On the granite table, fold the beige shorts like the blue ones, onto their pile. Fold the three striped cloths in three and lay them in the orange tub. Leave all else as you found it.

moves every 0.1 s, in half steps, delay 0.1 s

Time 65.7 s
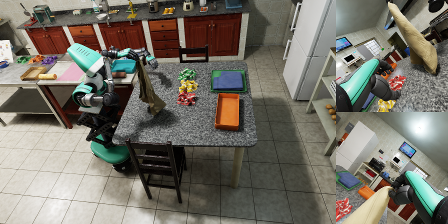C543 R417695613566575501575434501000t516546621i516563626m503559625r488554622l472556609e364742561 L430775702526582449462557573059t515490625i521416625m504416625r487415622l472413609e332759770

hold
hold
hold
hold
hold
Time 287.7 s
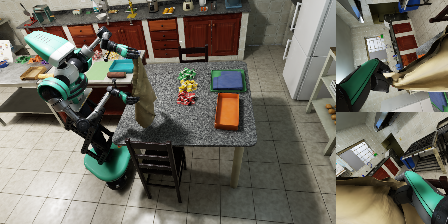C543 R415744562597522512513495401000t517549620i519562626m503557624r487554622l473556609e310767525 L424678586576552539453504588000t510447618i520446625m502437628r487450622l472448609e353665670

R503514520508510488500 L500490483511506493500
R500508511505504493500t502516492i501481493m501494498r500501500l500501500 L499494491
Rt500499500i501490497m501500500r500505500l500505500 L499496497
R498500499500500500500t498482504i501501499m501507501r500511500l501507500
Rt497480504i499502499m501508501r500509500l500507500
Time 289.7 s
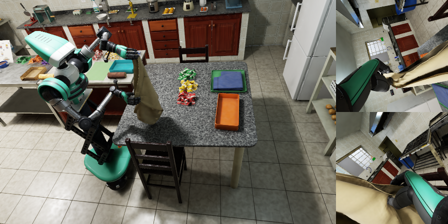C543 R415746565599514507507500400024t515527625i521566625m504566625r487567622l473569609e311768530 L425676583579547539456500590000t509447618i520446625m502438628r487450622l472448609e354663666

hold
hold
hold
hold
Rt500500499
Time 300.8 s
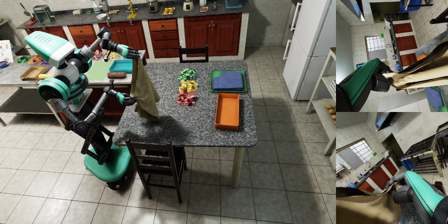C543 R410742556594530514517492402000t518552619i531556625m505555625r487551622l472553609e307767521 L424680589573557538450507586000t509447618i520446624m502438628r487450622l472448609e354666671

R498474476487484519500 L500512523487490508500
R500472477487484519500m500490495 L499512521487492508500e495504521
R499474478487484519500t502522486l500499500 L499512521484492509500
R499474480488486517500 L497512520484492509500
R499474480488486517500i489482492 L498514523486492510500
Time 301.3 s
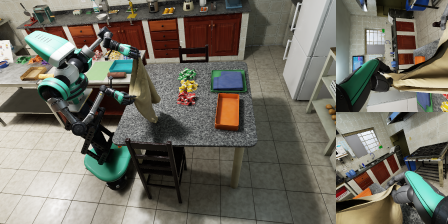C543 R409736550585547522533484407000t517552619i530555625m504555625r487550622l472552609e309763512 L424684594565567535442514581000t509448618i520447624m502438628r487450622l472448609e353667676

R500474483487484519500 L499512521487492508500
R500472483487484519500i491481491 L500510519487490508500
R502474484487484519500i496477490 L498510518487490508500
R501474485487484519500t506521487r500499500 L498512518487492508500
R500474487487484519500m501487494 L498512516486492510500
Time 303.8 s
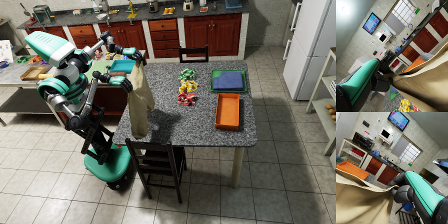C543 R411708540549587494584451477000t514553619i526557626m502557626r487550622l472552609e327732494 L422702612550586505416547526000t509448619i520447624m502438628r487450622l472448609e347683696

R500480500480486503500 L497508508487490500500
R500486500484490503500 L498508506490492499500
R500490500491494501500 L499504504
L499500502498498499500
hold
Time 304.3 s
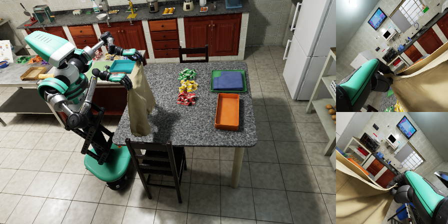C543 R411705540548586486586450492000t514554619i526557626m502557626r487550622l472552609e328727493 L421704613551586501415550517000t509448619i520447624m502438628r487450622l472448609e347685698

hold
hold
hold
hold
hold
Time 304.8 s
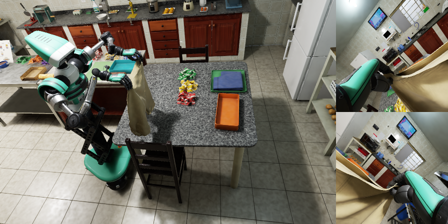C543 R411705540548586486586450492000t514554619i526557626m502557626r487550622l472552609e328727493 L421704613551586501415550517000t509448619i520447624m502438628r487450622l472448609e347685698

hold
hold
hold
hold
hold
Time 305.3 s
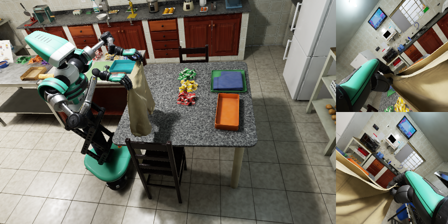C543 R411705540548586486586450492000t514554619i526557626m502557626r487550622l472552609e328727493 L421704613551586501415550517000t509448619i520447624m502438628r487450622l472448609e347685698

hold
hold
hold
hold
hold
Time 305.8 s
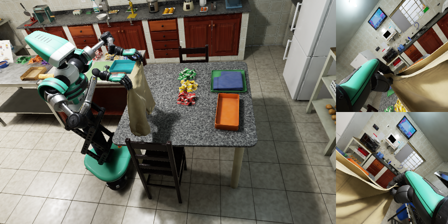C543 R411705540548586486586450492000t514554619i526557626m502557626r487550622l472552609e328727493 L421704613551586501415550517000t509448619i520447624m502438628r487450622l472448609e347685698

hold
hold
hold
hold
hold
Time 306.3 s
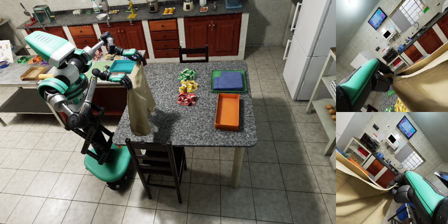C543 R411705540548586486586450492000t514554619i526557626m502557626r487550622l472552609e328727493 L421704613551586501415550517000t509448619i520447624m502438628r487450622l472448609e347685698

hold
hold
hold
hold
hold
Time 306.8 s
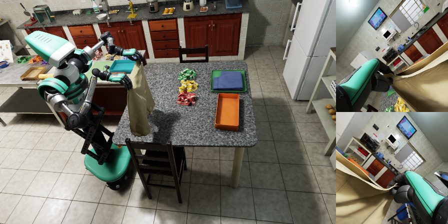C543 R411705540548586486586450492000t514554619i526557626m502557626r487550622l472552609e328727493 L421704613551586501415550517000t509448619i520447624m502438628r487450622l472448609e347685698

hold
hold
hold
hold
hold
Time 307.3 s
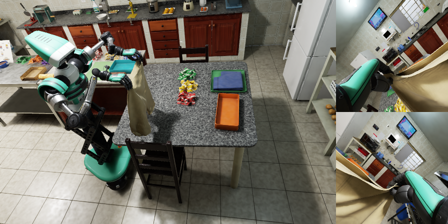C543 R411705540548586486586450492000t514554619i526557626m502557626r487550622l472552609e328727493 L421704613551586501415550517000t509448619i520447624m502438628r487450622l472448609e347685698

hold
hold
hold
hold
hold
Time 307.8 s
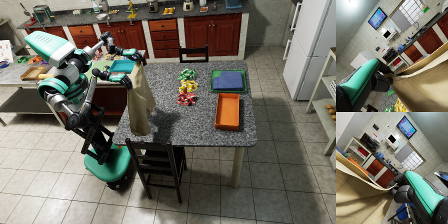C543 R411705540548586486586450492000t514554619i526557626m502557626r487550622l472552609e328727493 L421704613551586501415550517000t509448619i520447624m502438628r487450622l472448609e347685698

hold
hold
hold
hold
hold
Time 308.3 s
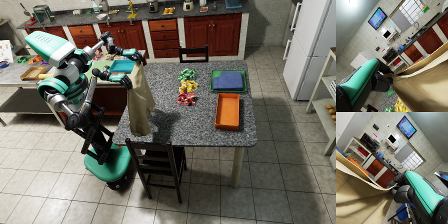C543 R411705540548586486586450491000t514554619i526557626m502557626r487550622l472552609e328727493 L421704613551586501415550517000t509448619i520447624m502438628r487450622l472448609e347685698

hold
hold
hold
hold
hold
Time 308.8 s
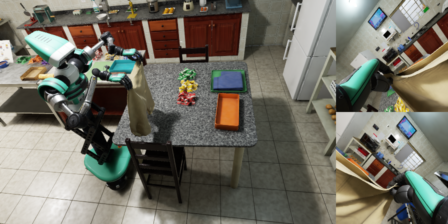C543 R411705540548586486586450492000t514554619i526557626m502557626r487550622l472552609e328727493 L421704613551586501415550517000t509448619i520447624m502438628r487450622l472448609e347685698

hold
hold
hold
hold
hold
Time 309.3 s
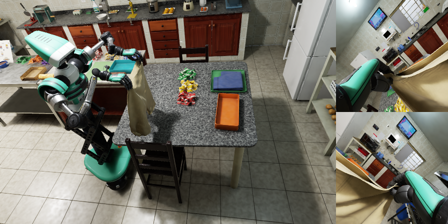C543 R411705540548586486586450492000t514554619i526557626m502557626r487550622l472552609e328727493 L421704613551586501415550517000t509448619i520447624m502438628r487450622l472448609e347685698

hold
hold
hold
hold
hold
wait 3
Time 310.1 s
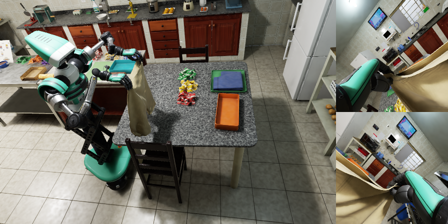C543 R411705540548586486586450492000t514554619i526557626m502557626r487550622l472552609e328727493 L421704613551586501415550517000t509448619i520447624m502438628r487450622l472448609e347685698

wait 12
B498505500
B494514500
B490524500
B487533501
B484539501
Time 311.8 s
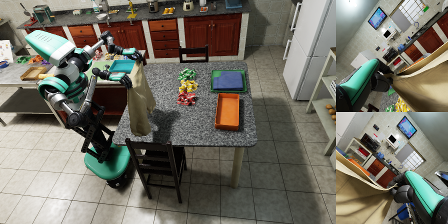C543 R410705545548587487586451491000t514554619i526557626m502557626r487550622l472552609e327727498 L420704619550586501415550517000t509448619i520447624m502438628r487450622l472448609e346685703

B482542501
B483541501
B485537501
B487532500
R503502492500500500500 B490524500
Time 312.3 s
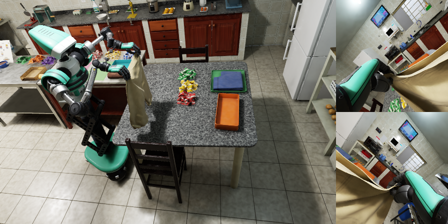C543 R404704570548586486586450492000t514554619i526557626m502557626r487550622l472552609e322727520 L414704643551586501415550516000t509448619i520447624m502438628r487450622l472448609e340685724

B494515500
hold
hold
hold
hold
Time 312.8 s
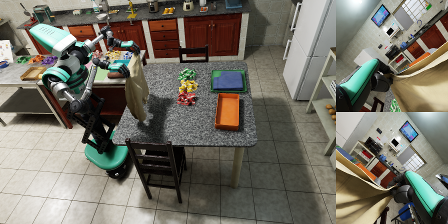C543 R403705575548586486586450492000t514554619i526557626m502557626r487550622l472552609e320727527 L413704648551586501415550516000t509448619i520447624m502438628r487450622l472448609e338685732

hold
hold
hold
R498498499
hold
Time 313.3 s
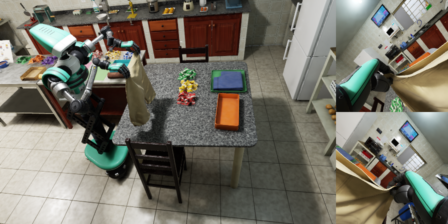C543 R403705575548586486586450492000t514554619i526557626m502557626r487550622l472552609e320727527 L413704648551586501415550516000t509448619i520447624m502438628r487450622l472448609e338685732

hold
hold
R513498498501496504500 L513496500501504504500
R530498494499490508500 L530496498503510510500
R551498488499482515500 L553498495505516515500
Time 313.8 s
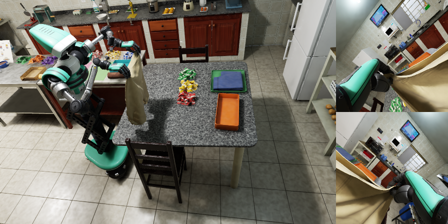C543 R404705574547587487588452493000t514554619i526557626m502557626r487550622l472552609e320727527 L414704647549587500414548518000t509448619i520447624m502438628r487450622l472448609e338685731

R566498483498478518500 L568500494507522517500
R572496481499476521500 L575498493506524519500
R572496481499476521500 L576496495506524519500
R572496483500476519500 L574496495506524519500e529492453
R571496485498476518500 L574498495506524519500e533492442
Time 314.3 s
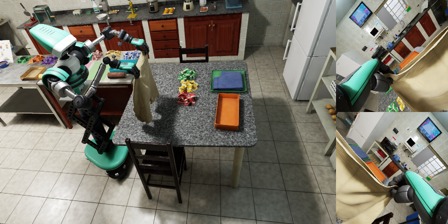C543 R421705570533594494594468512000t514554619i526557626m502557626r487550622l472552609e327720532 L431704646533594498413532537000t509448619i520447624m502438628r487450622l472448609e343685725

R571498485498478516500 L574498495505522515500e533496437
R572498483500482513500 L574500495504518512500
R571502485501486504500 L572502494502512505500
R569504484499492497500 L572506494500508500500
R567506486499494496500 L572506496498506495500
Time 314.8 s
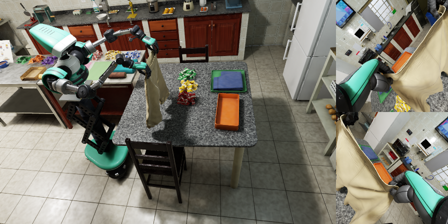C543 R439705567522597498594479527000t514554619i526557626m502557626r487550622l472552609e336708543 L450705643522597496417521552000t509448619i520448624m502438628r487450622l472448609e352684707

R567506486500496494500 L569508497
R555508488499496496500 L556506499499502496500
R539506491 L540506500
R520500492 L523502502501502498500
R506498496499500497500 L507500505
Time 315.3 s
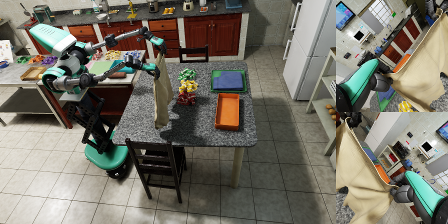C543 R454707565524597500592477530000t514554619i526557626m502557626r487550622l472552609e341694557 L464707641524597494419523554000t509448619i520448624m502438628r487450622l472448609e357686686

L498498506501500498500
L498498506
hold
hold
hold
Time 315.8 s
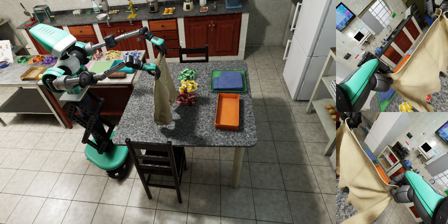C543 R454707565525597500592476531000t514554619i526557626m502557626r487550622l472552609e341692559 L464707642525597494420524555000t509448619i520448624m502438628r487450622l472448609e357686684

R498498495
hold
hold
hold
hold
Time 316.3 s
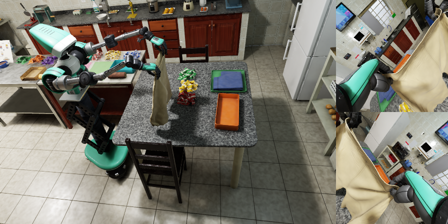C543 R454707565525597500592476530000t514554619i526557626m502557626r487550622l472552609e341693559 L464707641525597494420524555000t509448619i520448624m502438628r487450622l472448609e357686684

hold
hold
hold
hold
hold
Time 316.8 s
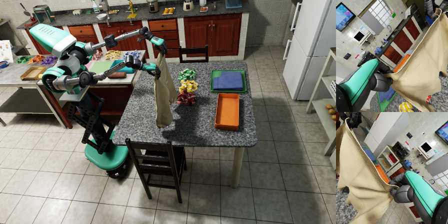C543 R454707565525597500592476530000t514554619i526557626m502557626r487550622l472552609e341693559 L465707641525597494420524555000t509448619i520448624m502438628r487450622l472448609e357686684

hold
hold
hold
hold
hold
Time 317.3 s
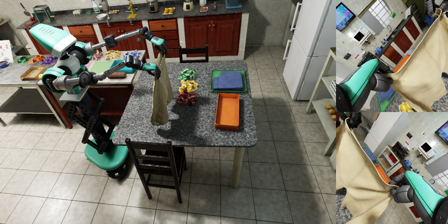C543 R454707565525597500592476530000t514554619i526557626m502557626r487550622l472552609e341693559 L465707641525597494420524555000t509448619i520448624m502438628r487450622l472448609e357686684

hold
hold
hold
hold
hold
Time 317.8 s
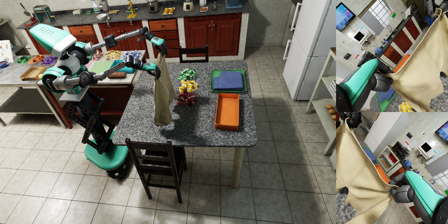C543 R454707565525597500592476530000t514554619i526557626m502557626r487550622l472552609e341693559 L465707641525597494420524555000t509448619i520448624m502438628r487450622l472448609e357686684

hold
hold
hold
hold
hold
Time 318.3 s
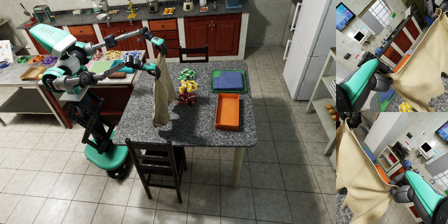C543 R454707565525597500592476530000t514554619i526557626m502557626r487550622l472552609e341693559 L465707641525597494420524555000t509448619i520448624m502438628r487450622l472448609e357686684

hold
hold
hold
hold
hold
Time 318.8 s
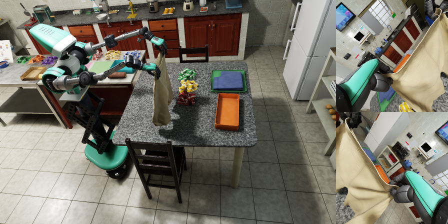C543 R454707565525597500592476530000t514554619i526557626m502557626r487550622l472552609e341693559 L465707641525597494420524555000t509448619i520448624m502438628r487450622l472448609e357686684

hold
hold
hold
hold
hold
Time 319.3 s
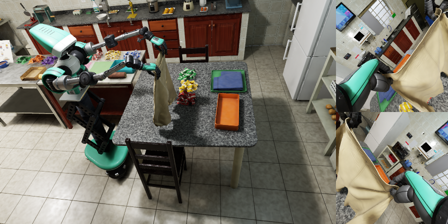C543 R454707565525597500592476530000t514554619i526557626m502557626r487550622l472552609e341693559 L465707641525597494420524555000t509448619i520448624m502438628r487450622l472448609e357686684

hold
hold
hold
hold
hold
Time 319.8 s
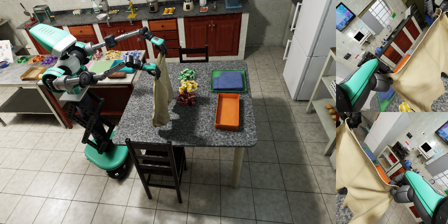C543 R454707565525597500592476530000t514554619i526557626m502557626r487550622l472552609e341693559 L465707641525597494420524555000t509448619i520448624m502438628r487450622l472448609e357686684

hold
hold
hold
hold
hold
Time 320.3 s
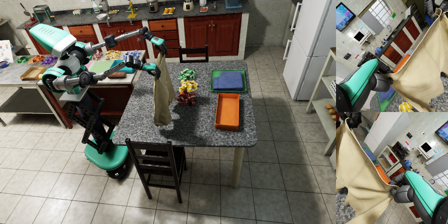C543 R454707565525597500592476530000t514554619i526557626m502557626r487550622l472552609e341693559 L465707641525597494420524555000t509448619i520448624m502438628r487450622l472448609e357686684

hold
hold
hold
hold
hold
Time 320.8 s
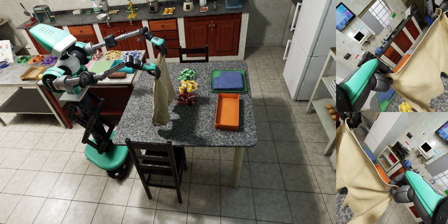C543 R454707565525597500592476530000t514554619i526557626m502557626r487550622l472552609e341693559 L465707641525597494420524555000t509448619i520448624m502438628r487450622l472448609e357686684

hold
hold
hold
hold
hold
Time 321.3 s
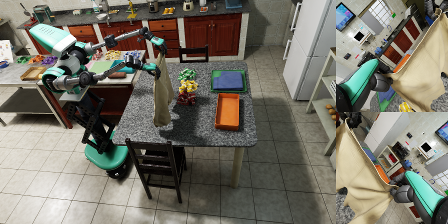C543 R454707565525597500592476530000t514554619i526557626m502557626r487550622l472552609e341693559 L465707641525597494420524555000t509448619i520448624m502438628r487450622l472448609e357686684

hold
hold
hold
hold
hold
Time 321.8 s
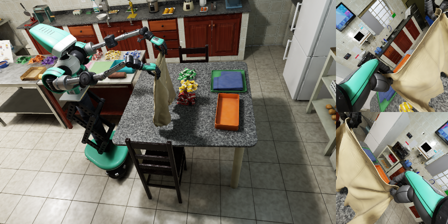C543 R454707565525597500592476530000t514554619i526557626m502557626r487550622l472552609e341693559 L465707641525597494420524555000t509448619i520448624m502438628r487450622l472448609e357686684

hold
hold
hold
hold
hold
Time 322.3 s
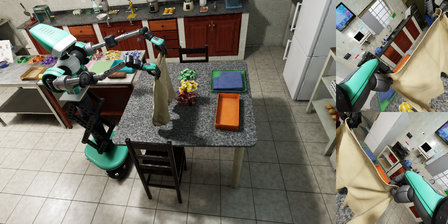C543 R454707565525597500592476530000t514554619i526557626m502557626r487550622l472552609e341693559 L465707641525597494420524555000t509448619i520448624m502438628r487450622l472448609e357686684

hold
hold
hold
hold
hold
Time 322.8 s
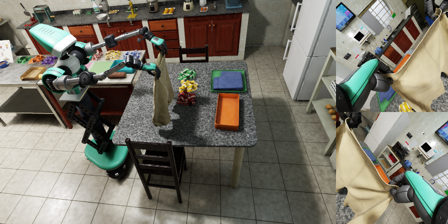C543 R454707565525597500592476530000t514554619i526557626m502557626r487550622l472552609e341693559 L465707641525597494420524555000t509448619i520448624m502438628r487450622l472448609e357686684

hold
hold
hold
hold
hold
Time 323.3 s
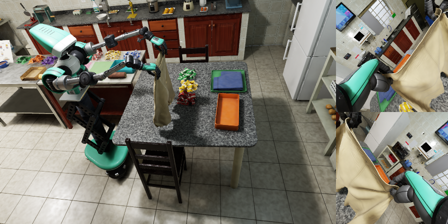C543 R454707565525597500592476530000t514554619i526557626m502557626r487550622l472552609e341693559 L465707641525597494420524555000t509448619i520448624m502438628r487450622l472448609e357686684

hold
hold
hold
hold
hold
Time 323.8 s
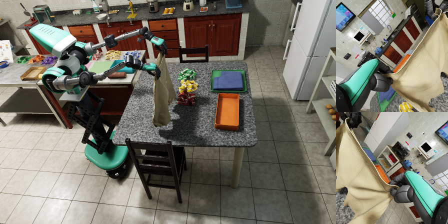C543 R454707565525597500592476530000t514554619i526557626m502557626r487550622l472552609e341693559 L465707641525597494420524555000t509448619i520448624m502438628r487450622l472448609e357686684

hold
hold
hold
hold
hold
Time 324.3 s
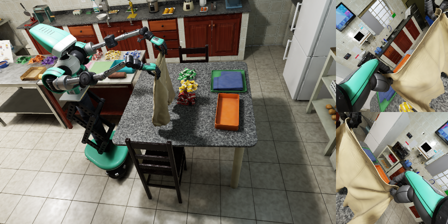C543 R454707565525597500592476530000t514554619i526557626m502557626r487550622l472552609e341693559 L465707641525597494420524555000t509448619i520448624m502438628r487450622l472448609e357686684

hold
hold
hold
hold
hold
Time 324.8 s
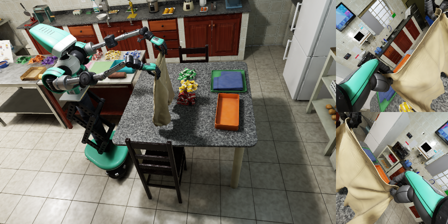C543 R454707565525597500592476530000t514554619i526557626m502557626r487550622l472552609e341693559 L465707641525597494420524555000t509448619i520448624m502438628r487450622l472448609e357686684

hold
hold
hold
hold
hold
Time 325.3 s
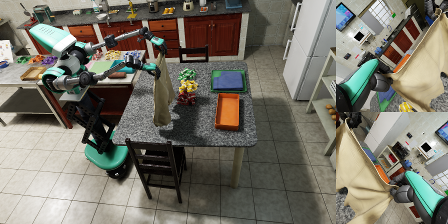C543 R454707565525597500592476530000t514554619i526557626m502557626r487550622l472552609e341693559 L465707641525597494420524555000t509448619i520448624m502438628r487450622l472448609e357686684

hold
hold
hold
hold
hold
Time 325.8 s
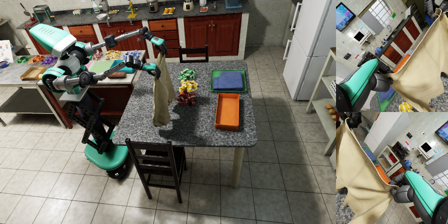C543 R454707565525597500592476530000t514554619i526557626m502557626r487550622l472552609e341693559 L465707641525597494420524555000t509448619i520448624m502438628r487450622l472448609e357686684

hold
hold
hold
hold
hold
hold
